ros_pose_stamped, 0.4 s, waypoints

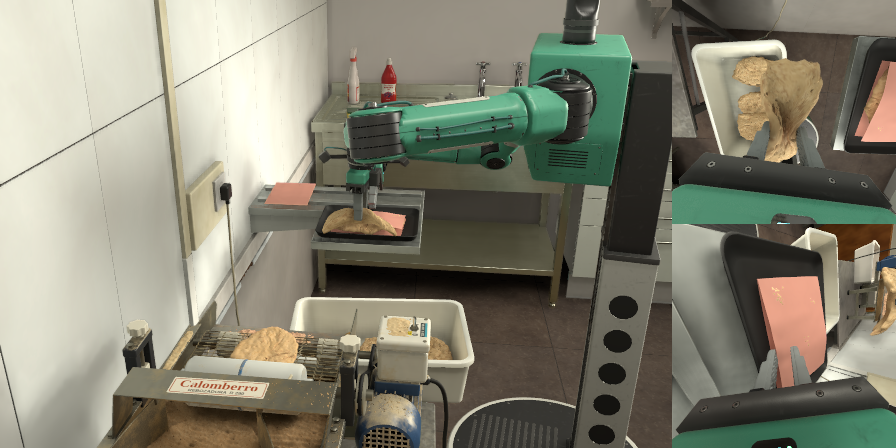R 594 -211 925, -12 73 -67, -12 66 74, 20. L 525 152 1042, 1 0 -100, 3 -100 0, 37. Base. Camera 79 1673 1680, 29 -87 -39, -95 -31 -1
right_pose: {position: {x: 0.5936, y: -0.2106, z: 0.9248}, orientation: {x: 0.078, y: -0.910, z: -0.406, w: 0.031}}
right_gripper: {position: 0.0200}
left_pose: {position: {x: 0.5246, y: 0.1522, z: 1.0417}, orientation: {x: -1.000, y: -0.017, z: -0.004, w: 0.002}}
left_gripper: {position: 0.0371}
base: {forward: 0.0000, left: 0.0000, turn_left: 0.000}

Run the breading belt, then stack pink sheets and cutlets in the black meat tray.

right_pose: {position: {x: 0.5947, y: -0.2179, z: 0.9304}, orientation: {x: 0.078, y: -0.910, z: -0.406, w: 0.031}}
right_gripper: {position: 0.0300}
left_pose: {position: {x: 0.5267, y: 0.1424, z: 1.0414}, orientation: {x: -1.000, y: -0.017, z: -0.004, w: 0.002}}
left_gripper: {position: 0.0356}
base: {forward: 0.0000, left: -0.0001, turn_left: 0.000}
